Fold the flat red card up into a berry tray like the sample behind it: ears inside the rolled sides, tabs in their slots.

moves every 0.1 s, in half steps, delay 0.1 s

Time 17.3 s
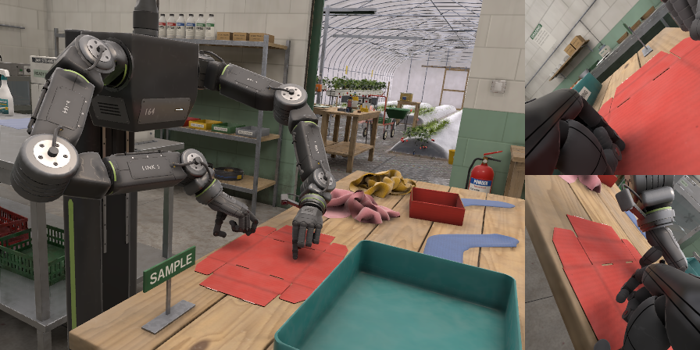C514 R491597485513599500599487504029t513511591i513568591m505537563r492534556l482533550e407550432 L525598468489591460525541588000t518463567i514459605m505464562r492466556l481468550e521523562

Li500501500
R500498504 L500504504i500500501
R509498513 L507504515i500501500
R516498527 L518502529i500503499
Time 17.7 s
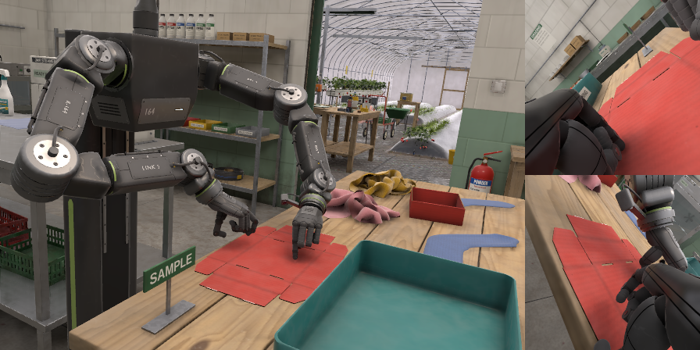C514 R491597485513599500599487504029t513511591i513568591m505537563r492534556l482533550e408550432 L525598469489591460525541588000t518463567i514458605m505464562r492466556l481468550e521523562

R523500536 L527502540
R527500542 L530502548
R527500542e546516523 L530502550i501504499
R527498542e546516525 L530502550i501504499
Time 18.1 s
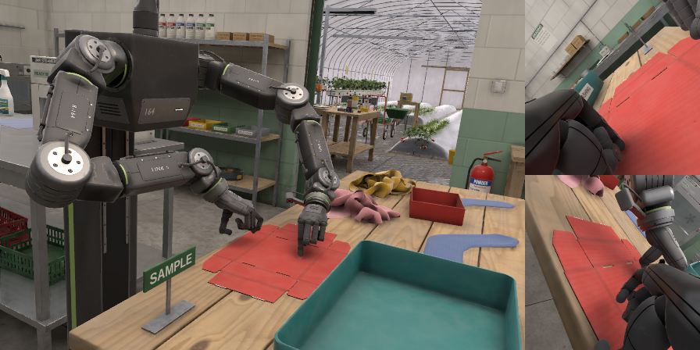C514 R495597491513599500599487504029t513511591i513568591m505537563r492534556l482533550e414553436 L530598475489591460525541587000t518463567i514459605m505464562r492466556l481468550e523523567

R525498542 L532502550
R525498542 L532502550i501504498
R527498542 L530502550
R525498540 L528502546i500502499
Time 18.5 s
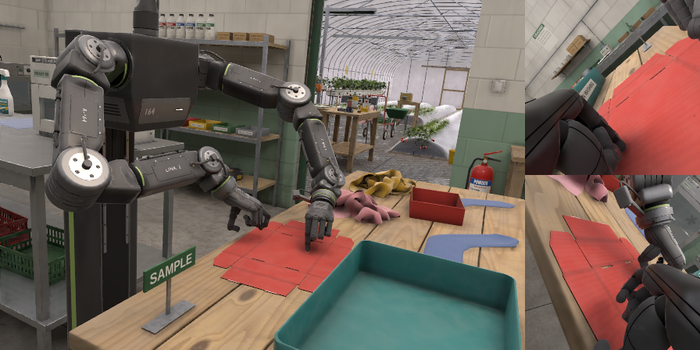C514 R500597498513599500599487504029t513511591i513568591m505537563r492534556l482533550e420556440 L535598482489591460525541587000t518463567i515462604m505464562r492466556l481468550e524522572

R518500529 L516502529i500502499
R509500517 L505504510
L498508498502500500500
L496512496i500501500
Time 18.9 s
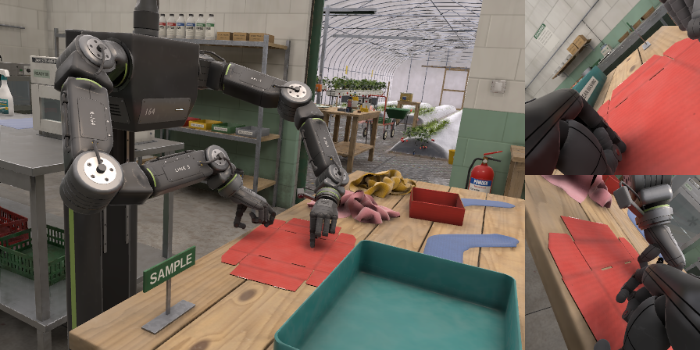C514 R502597501513599500599487504029t513511591i513568591m505537563r492534556l482533550e423558443 L537598485489591460525541588000t518464568i515463603m505464562r492466556l481468550e525521574

hold
hold
R500500500500500502500
Li499500500
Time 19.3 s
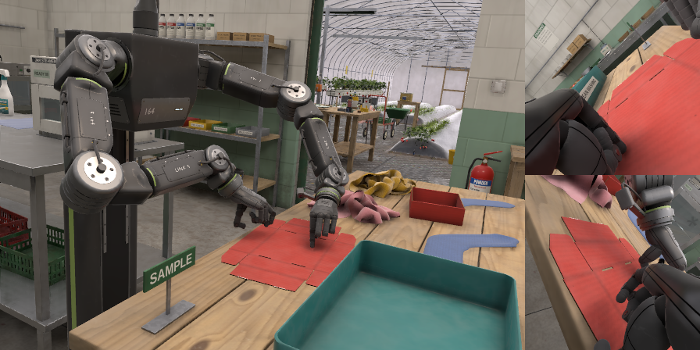C514 R502597502513599500599487504029t513511591i513568591m505537563r492534556l482533550e423558443 L537598485489591460525541588000t518464568i515463604m505464562r492466556l481468550e525521573

Li499499500
hold
R495502492500494500500
R489510483500486500500 Li499496501
R486518477500484500500
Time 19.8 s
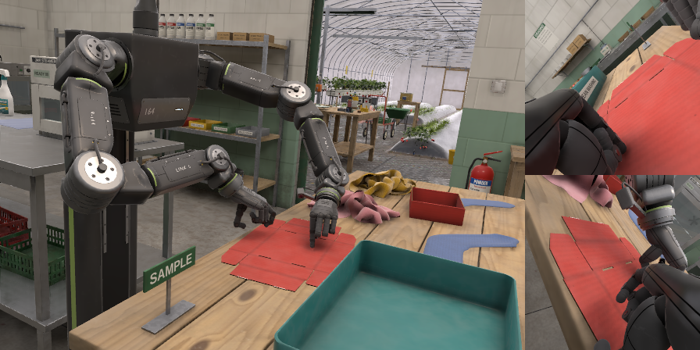C514 R502597501512599501599488506029t513511591i513568591m505537563r492534556l482533550e423557442 L537598485489591460525541588000t518464568i515463603m505464562r492466556l481468550e525521573

R490522481500488500500 Li499495501
R497520488
R506514494
R512506495 Li498494501
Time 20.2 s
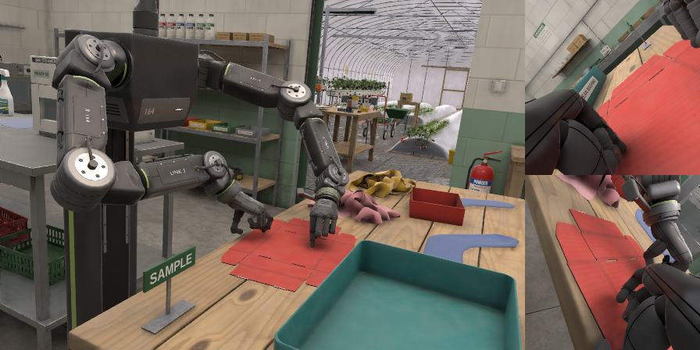C514 R501600499512599501599488512029t513511591i513568591m505537563r492534556l482533550e420556440 L537598485489591460525541588000t518464568i515463603m505464562r492466556l481468550e525521573

R513502493
R515502493 Li498494501
R513502493 Li498494501
R510498495 Li498493501
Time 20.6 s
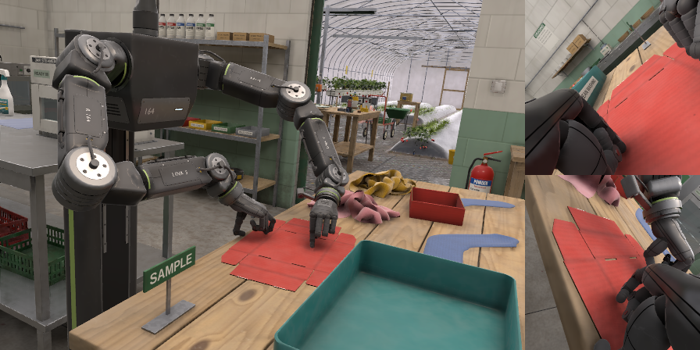C514 R503601498512599501599488512029t513510591i513568591m505537563r492534556l482533550e422556440 L537598486489591460525541588000t518464568i515462604m505464562r492466556l481468550e525521573

R508494495
R506492496t499501500 Li498492502
R504488496 Li498491502
R504482498t498502499 Li498493501
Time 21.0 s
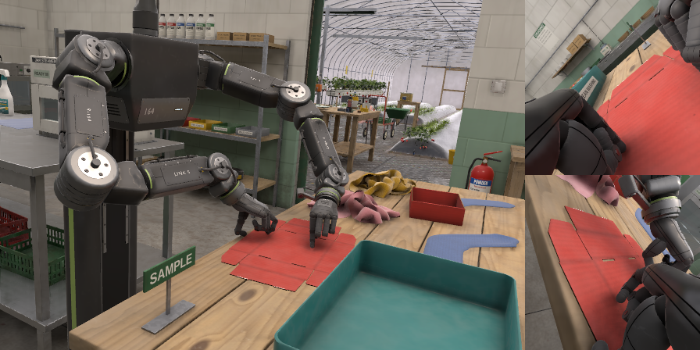C514 R503600497511599501599489512031t514509591i513568591m505537563r492534556l482533550e422555440 L537598486489591460525541588000t518464568i515461604m505464562r492466556l481468550e525521573

R506476498t497503499 Li498493501
R506478498 L496512498i498492501
Li498492502
R502492498 Li498491502
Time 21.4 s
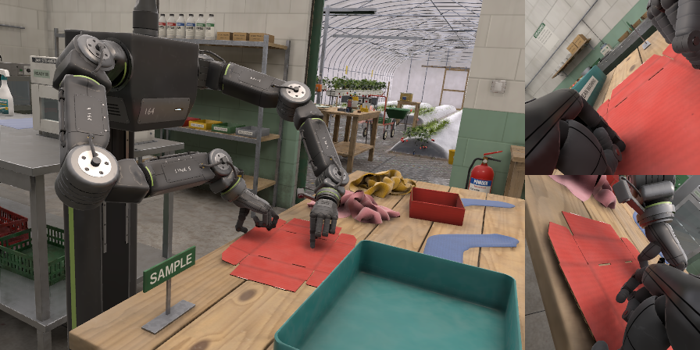C514 R504597497512599501599488512028t512511591i513568591m505537563r492534556l482533550e423554439 L537598485489591460525541588000t518463568i514460605m505464562r492466556l481468550e525522573

Rt501500500
Rt501499500 Li498491502
Li498491502
Li498490502
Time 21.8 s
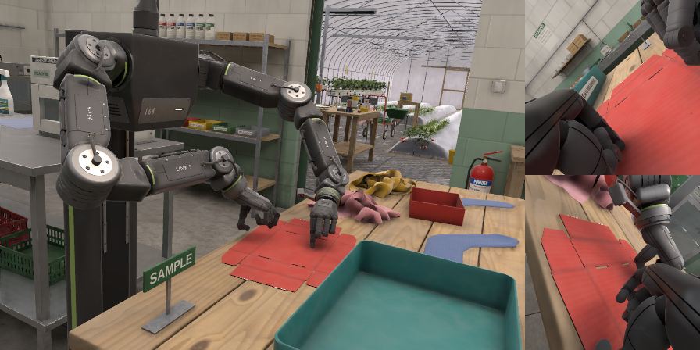C514 R504596497512599501599488512028t513511591i513568591m505537563r492534556l482533550e423554439 L537598486489591460525541588000t518463568i514459605m505464562r492466556l481468550e525522574

hold
R500500498
R500500496 Li498492501
Li498492501
Li498492501
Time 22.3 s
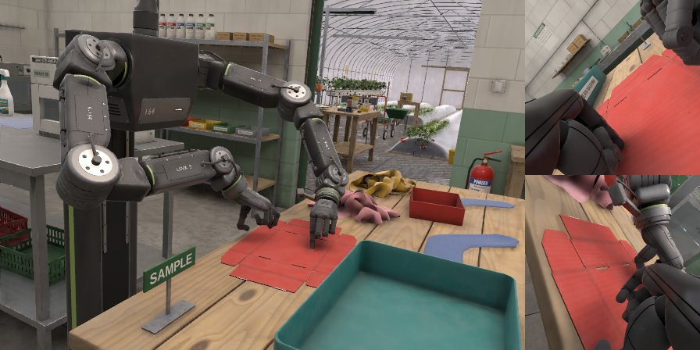C514 R504596497512599501599488512029t513511591i513568591m505537563r492534556l482533550e423554439 L537598486489591460525541588000t518463568i514457605m505464562r492466556l481468550e525522574

hold
Li498493501
Li498493501
R498500500 Li498493501
R486502501e496496494 Li498493501
R476504504 Li498493501
R474512504
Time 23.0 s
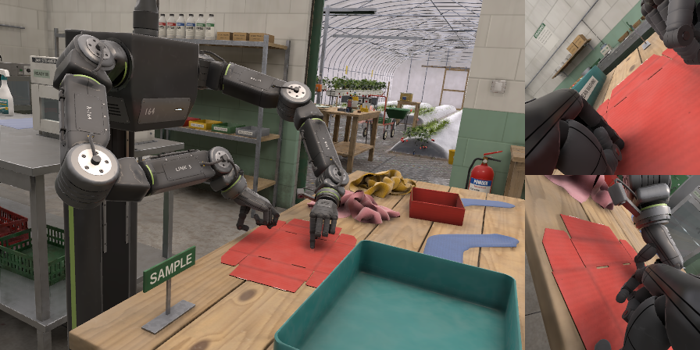C514 R503597497512599501599488512029t513511591i513568591m505537563r492534556l482533550e422554439 L537598486489591460525541588000t518463568i514457605m505464562r492466556l481468550e525522574

R480520504
R488526501 Li498494501
R498526498
R506518496
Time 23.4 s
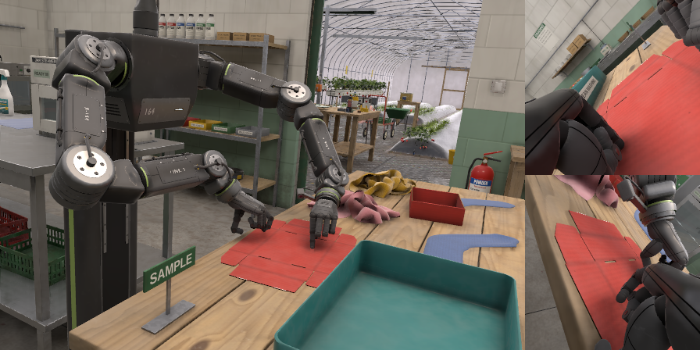C514 R501600497512599501599488512029t513511591i513568591m505537563r492534556l482533550e420555439 L537598486489591460525541588000t518463568i514457605m505464562r492466556l481468550e525522574

R511510493
R513506493
R513506491 Li499494501
R513504493 Li499494501
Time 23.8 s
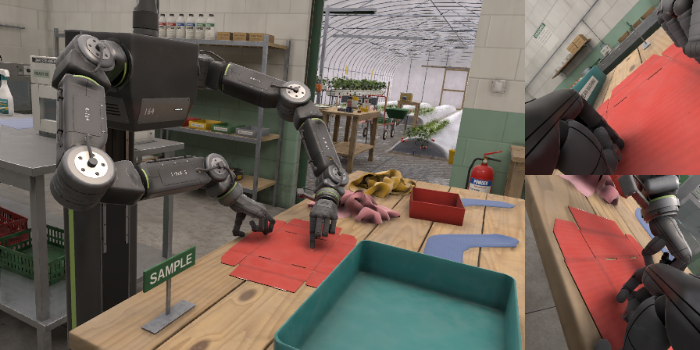C514 R502601497511599501599488512029t513511590i513568591m505537563r492534556l482533550e421555439 L537598486489591460525541588000t518463568i514457605m505464562r492466556l481468550e525522573

R513504493 Li499495501
R510500493
R508496495t499501500
R506494496
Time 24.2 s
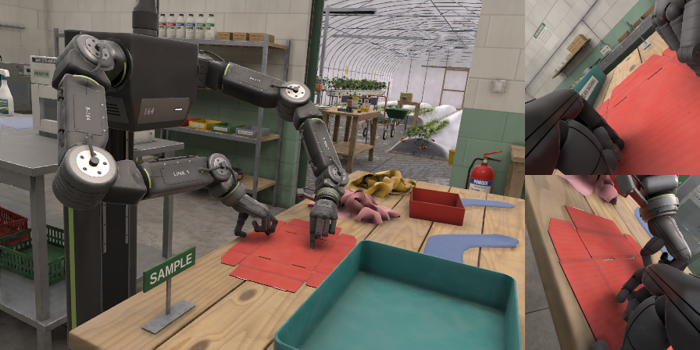C514 R504600496511599501599489511031t515509591i513568591m505537563r492534556l482533550e422555439 L537599485489591460525541588000t518463568i514456606m505464562r492466556l481468550e525522573

R504488498500500498500 Li499496500
R504482498t497503499
R506476498t496504499 Li499497500
R506480498 Li499497500
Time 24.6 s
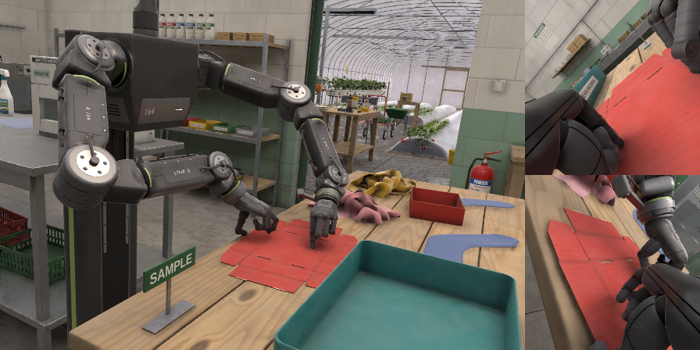C514 R504598496512599501599488511031t515508592i513568591m505537563r492534556l482533550e422554439 L537598485489591460525541588000t518463568i514456606m505464562r492466556l481468550e525522573

Rt496505498
Rt496505498 Li499498500
Rt496505497 Li499498500
Li499499500
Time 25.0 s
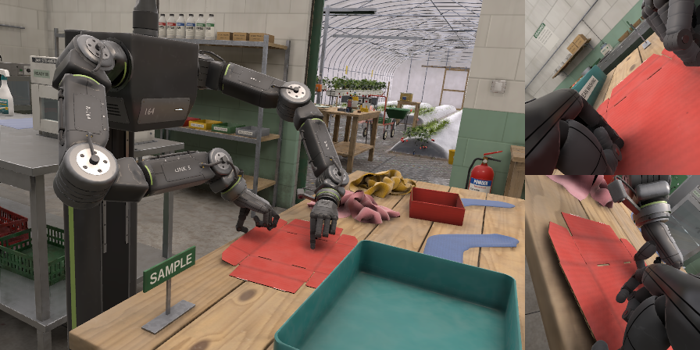C514 R504597496512599501599488511030t514509591i513568591m505537563r492534556l482533550e422554439 L537599485489591460525541588000t518463568i514456606m505464562r492466556l481468550e525522573

Rt496505497
Li500500499
R508492495 Li500500499
R513480493500500496500t496504497 Li500500499
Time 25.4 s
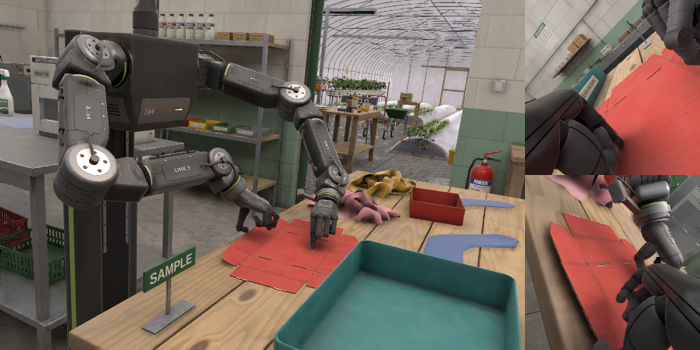C514 R504597496512599501599488511029t513511591i513568591m505537563r492534556l482533550e422554439 L537599485489591460525541588000t518463568i514456606m505464562r492466556l481468550e525522573

R521468490499500492500 Li500501499
R523464490501500488500t500499500 Li500501499
R525466488503500482500t503496501 Li500501499
R533470483502500478500 Li500501499
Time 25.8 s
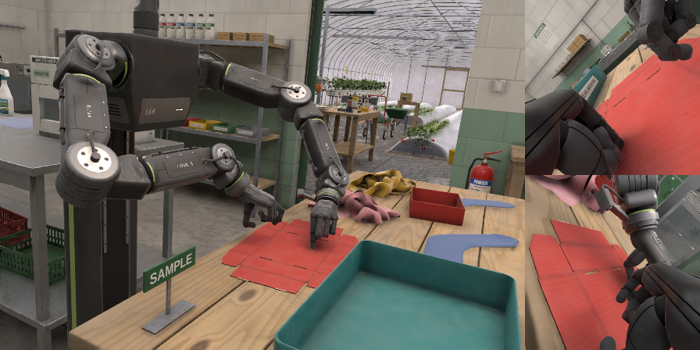C514 R508592494517598502598483511026t511513590i513568591m505537563r492534556l482533550e423552438 L537599485489591460525541588000t518463568i514456606m505464562r492466556l481468550e525522573

R539478481504500472500t502497501e492498497 Li500501499
R542488479504500470500 Li500502499
R542496479504500470500 Li500502499
R540504479504500472500 Li500502499
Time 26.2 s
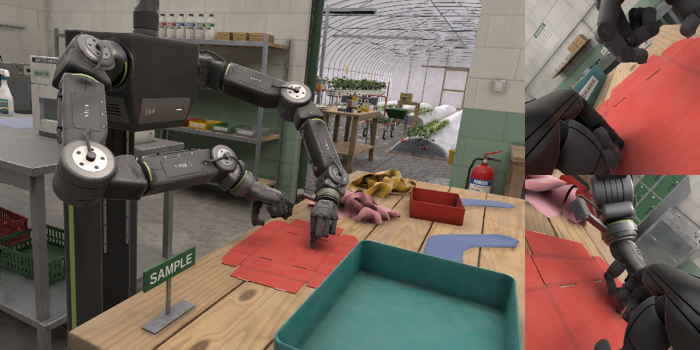C514 R515589491532595503594468511029t513510591i513568591m505537563r492534556l482533550e421553437 L537598485489591460525541588000t518463568i514456606m505464562r492466556l481468550e525522573

R537510481502500476500 Li500502499
R529516486502500480500 Li500502499
R521514490501500486500 Li500503499
R511512493
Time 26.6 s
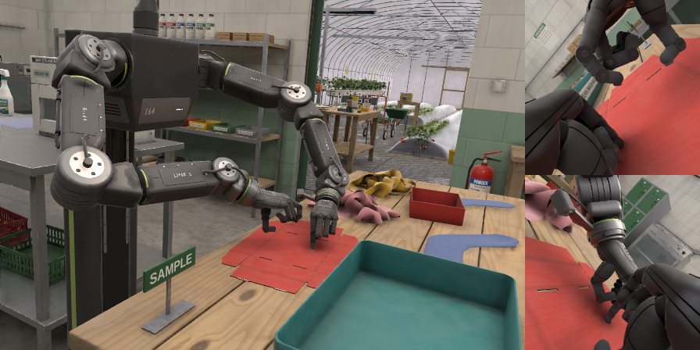C514 R521591488543590505589457510029t513510591i513568591m505537563r492534556l482533550e420556440 L537598485489591460525541588000t518463568i514456606m505464562r492466556l481468550e525522573

R506506498
R502502500500500498500 Li500503498
R499484488498502506500
R497452462498504520500
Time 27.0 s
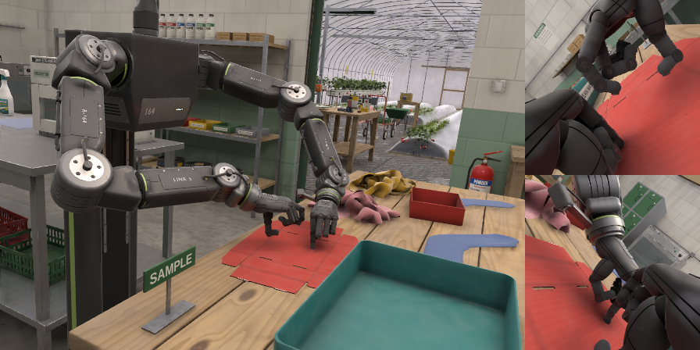C514 R522591488544590505589456510029t513510591i513568591m505537563r492534556l482533550e420556440 L537598485489591460525541588000t518463568i514456606m505464562r492466556l481468550e525522573

R495438436497510534500 L490494499502496500500
R495446416497516542500 L483466493502490500500i501504498
R509470413498522546500 L466454501500486500500
R534488417500524546500e563440487 L443456518
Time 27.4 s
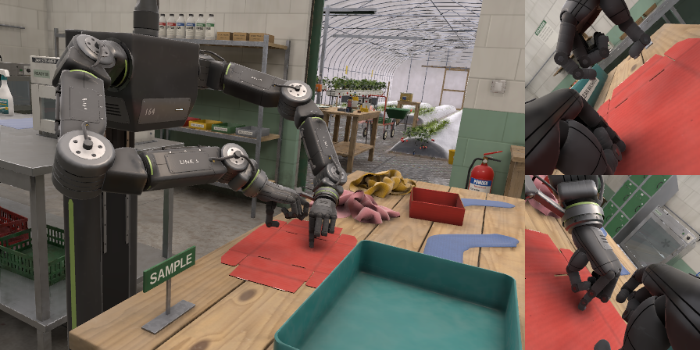C514 R521584476526597501597474504029t513510591i513568591m505537563r492534556l482533550e424544432 L535595484491591460521541589000t518463568i515462604m505464562r492466556l481468550e526519576

R567502431499526544500e593452515 L421476540500494500500i499500500
R602510446501526542500 L412490553i499498501
R622520468503524540500 L423506548i500499501
R628530490505522540500 L450522532i500498501
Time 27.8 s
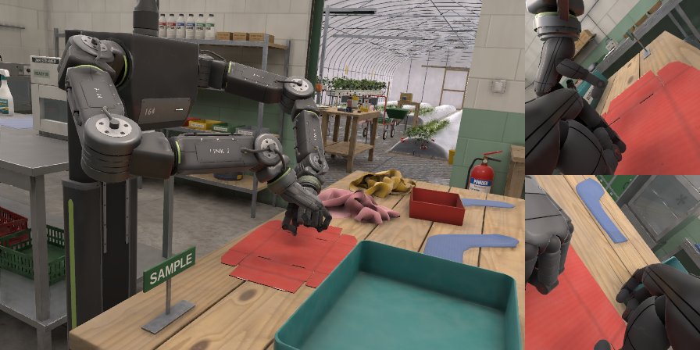C514 R537586465499600500599501488029t513510591i513568591m505537563r492534556l482533550e441538437 L522593491492591460519541589000t518463568i515461604m505464562r492466556l481468550e526519588

R614540517505520536500 L475532514
R592546543504516532500 L490532505
R562542551502510524500 L496528500
R533528540501506514500 L496524502
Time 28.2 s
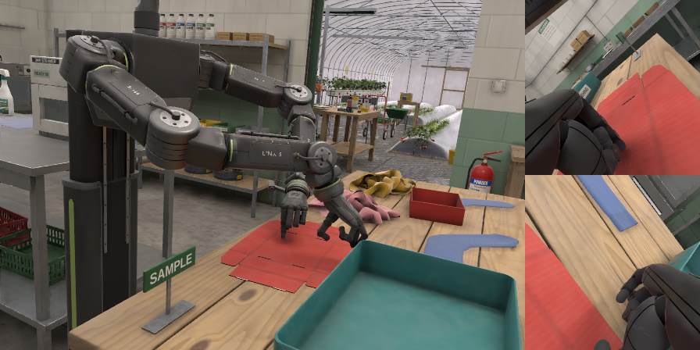C514 R551593471481598504596520481029t513510591i513568591m505537563r492534556l482533550e462535456 L520598492492591460519541589000t518463568i515460605m505464562r492466556l481468550e525523590

L496520502
hold
hold
hold
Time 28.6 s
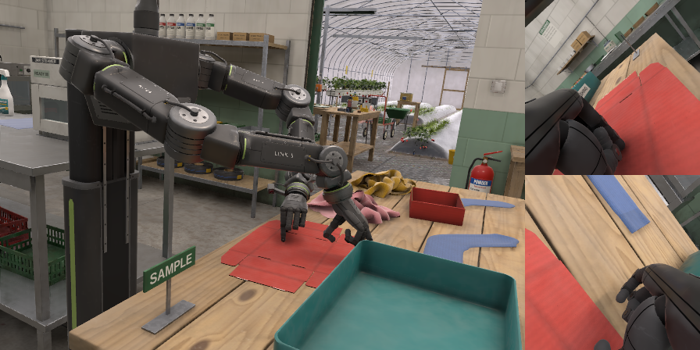C514 R552594472480598504596521480029t513510591i513568591m505537563r492534556l482533550e465534462 L520598493492591459519542589000t518463568i514458605m505464562r492466556l481468550e525524590

Li500502499
hold
Li500503499
hold
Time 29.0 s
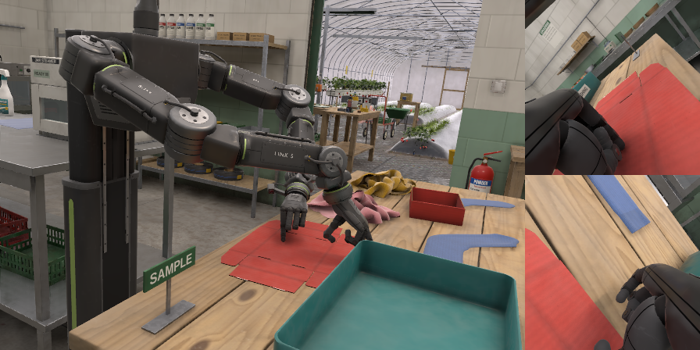C514 R552594472480598504596521480029t513510591i513568591m505537563r492534556l482533550e465534462 L520598493491591459519542589000t518463568i514458605m505464562r492466556l481468550e525524590

R498510504
R501526512
R501538516 Li500503499
R501538512
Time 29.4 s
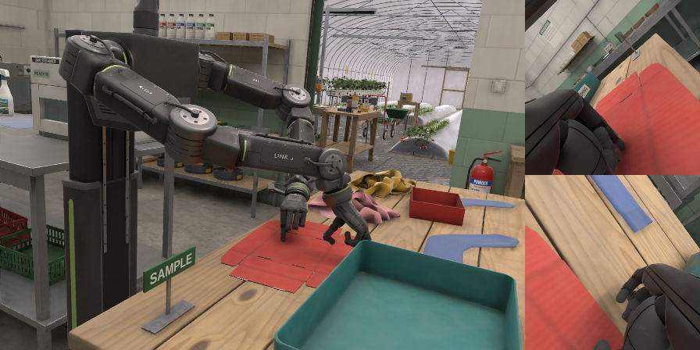C514 R552597474480598504596521480029t513510591i513568591m505537563r492534556l482533550e465535464 L520598493491591459519542589000t518463568i514459605m505464562r492466556l481468550e525524590

R497528508 Li500503499
R490516503
R484506505
R480504506 Li501504499
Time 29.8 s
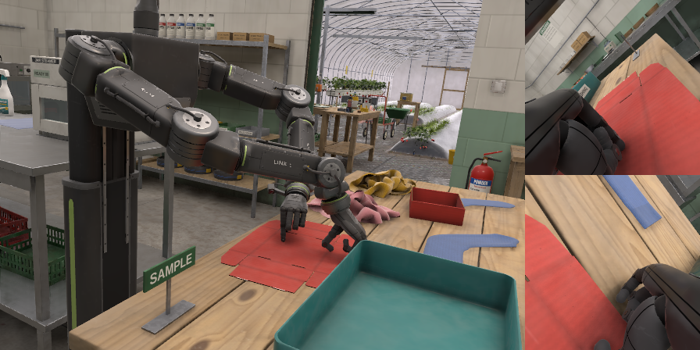C514 R551600475480598504596520480029t513510591i513568591m505537563r492534556l482533550e465537465 L520598493491591459519542589000t518463568i514459605m505464562r492466556l481468550e525524590

R478502506i499501501
R480502506
R482500505
R488498503 Li500505498
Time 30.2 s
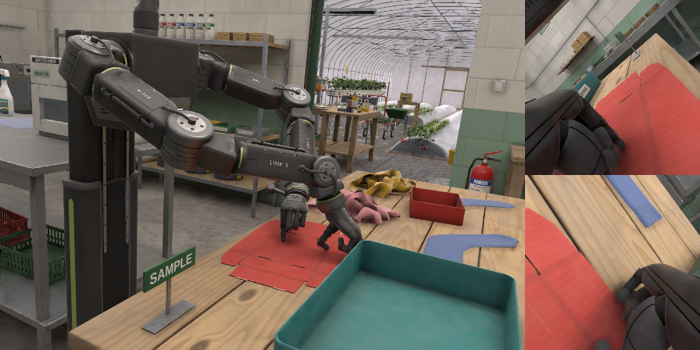C514 R549600476481598504596520480031t513510591i513571591m505537563r492534556l482533550e463538462 L520598493491591459519542589000t518463568i515459605m505464562r492466556l481468550e525524590

R490494501i500497501
R494490500i500495501
R494486500i501493500
R492480501i501492499 Li501505498
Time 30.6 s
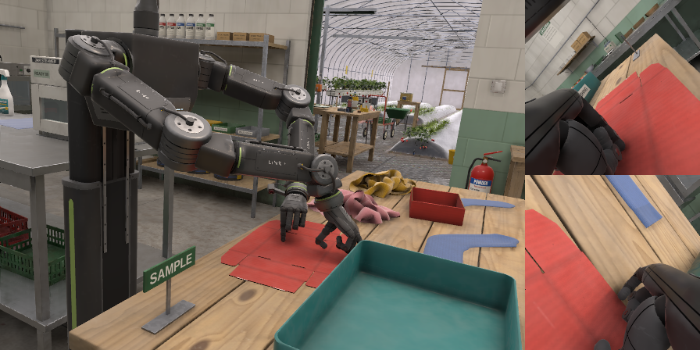C514 R548599476480598504596520480032t513510591i512573593m505537563r492534556l482533550e462538461 L520598493491591459519542589000t518463568i514459605m505464562r492466556l481468550e525524590

R492480501i501491499
Ri501490499 Li501506498
Ri502489498
Ri502488498
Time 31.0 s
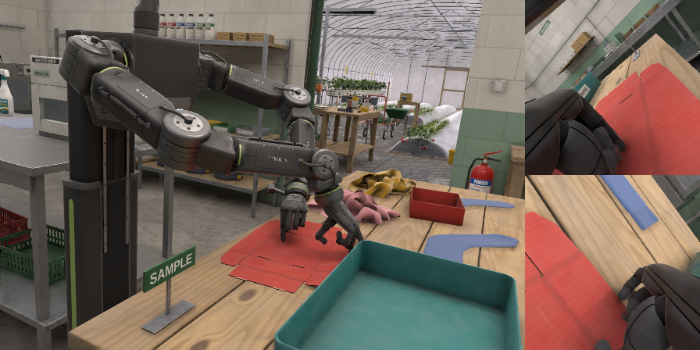C514 R548596476480598504596520480032t513510591i512573593m505537563r492534556l482533550e462538459 L520598493491591459519542589000t518463568i514460605m505464562r492466556l481468550e525524590

Ri502487497
Ri502486497 Li501505498
hold
Ri502486497 Li500503499
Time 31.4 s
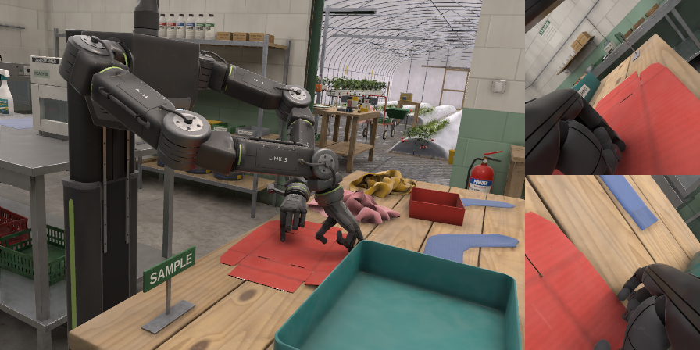C514 R548596476480598504596520479031t513510591i512571592m505537563r492534556l482533550e462537459 L519598492491591459519542589000t518463568i515461604m505464562r492466556l481468550e525524590

Ri502486496 Li500503499
R494498502500498502500i502486496
R490490505500496502500i502485496
R484480505500494502500e495490482
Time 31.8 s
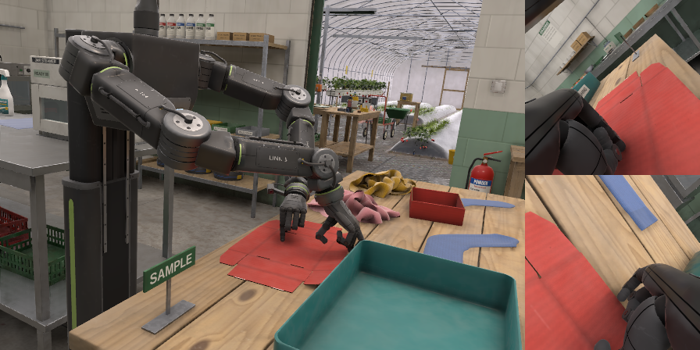C514 R548595476480598504596521480030t513510591i513570591m505537563r492534556l482533550e462537459 L519598493491591459519542589000t518463568i515460604m505464562r492466556l481468550e525524590

R477472508500486500500e488490471 Li500503499
R471470508500478500500i502485497
R461474511500466502500
R453482512500458502500i502487498 Li500502499
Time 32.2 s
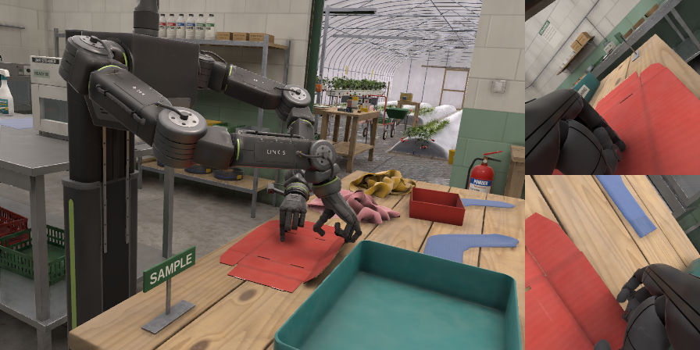C514 R545590477481598501597520489027t513510591i514564589m505537563r492534556l482533550e460535454 L519598493491591459519542589000t518463568i514460604m505464562r492466556l481468550e525524590

R447494514500452504500
R445502512500450502500i500497502 Li500502499
R449510510500450502500i499502504 Li500503499
R452516508502450502500i498506504
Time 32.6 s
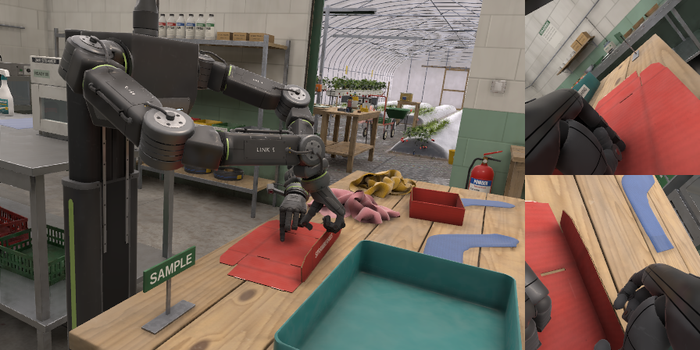C514 R537589479480598496597520515023t513510591i515556588m505537563r492534556l482533550e454536448 L519598493491591459519542589000t518463568i515460604m505464562r492466556l481468550e525525590

R460522507500456502500i498508504
R468524504500464502500i498510504 Li500502499
R478522504500476502500i498511504 Li500501499
R486514503i499508502
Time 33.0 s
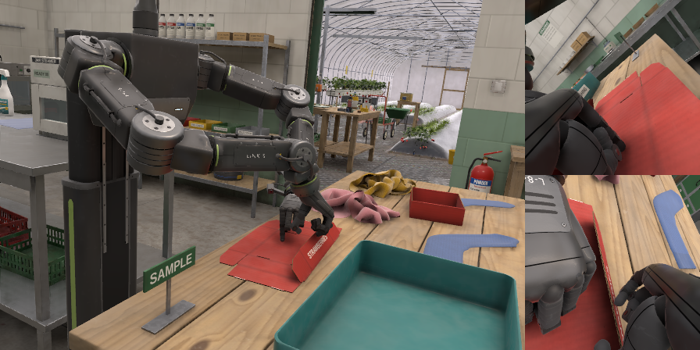C514 R532592480481598492591520535028t513510591i513565592m505537563r492534556l482533550e451538445 L519598492491591459519542589000t518463568i515461604m505464562r492466556l481468550e525524590

hold
R494500498500500500500i499503500
R481474481505508490500
R463444463508516479500i500501500e433488437 L502512502
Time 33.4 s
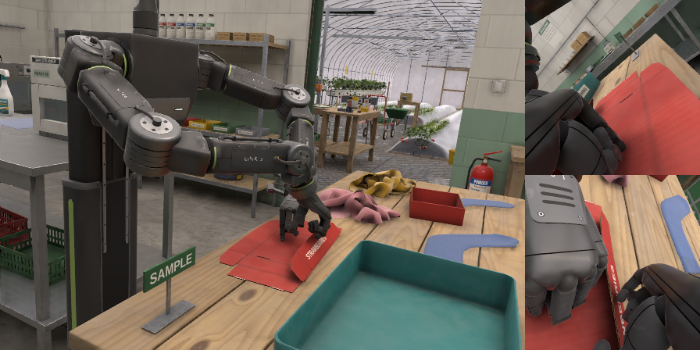C514 R531592480482598492591519536031t513510591i512571592m505537563r492534556l482533550e450538444 L519598492491591459519542589000t518463568i515461604m505464562r492466556l481468550e525524590

R428438449510524469500e391490414 L506488504
R398454450511526467500i500498499 L515460507502500498500i500500499
R376482480510526469500i500498499 L538454493i500499500
R369502514508522473500i500498499 L560460475i499497501
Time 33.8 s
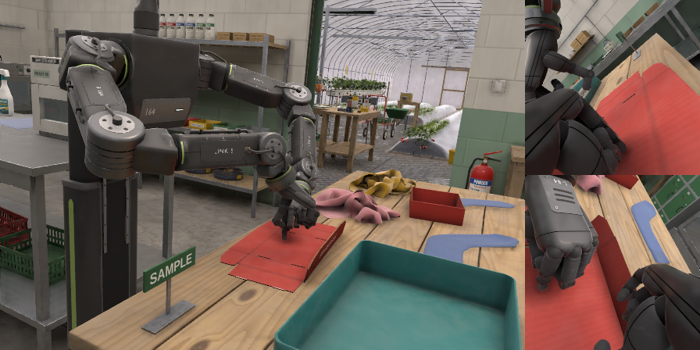C514 R518585473499600499597502524030t513510591i513570592m505537563r492534556l482533550e430538431 L522595493492591460519541589000t518463568i515462604m505464562r492466556l481468550e526520590

R376516556504520480500 L579482460i499496501
R396528582505516484500i500499500 L586496451i500499501
R431536596503514488500 L565512463i500499500
R464542599503510492500 L536526479
